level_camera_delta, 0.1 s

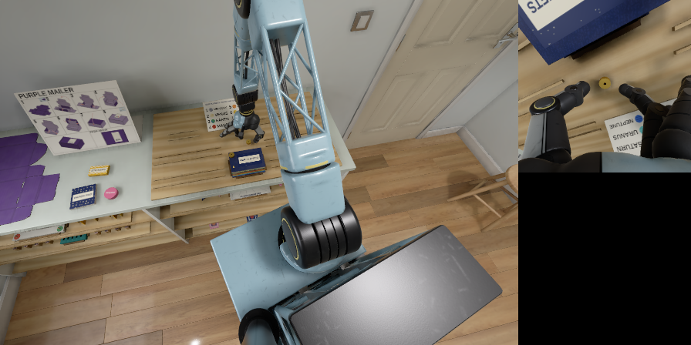R -54 881 686, 0 100 0, -96 0 28, 51, tips 0 -38 176, 30 125 157, 0 36 178, -30 122 160. Camera 939, 0 87 49, 100 0 0

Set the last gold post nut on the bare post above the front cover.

R502506501500489501501t500500500i500500500m500500500r500503497
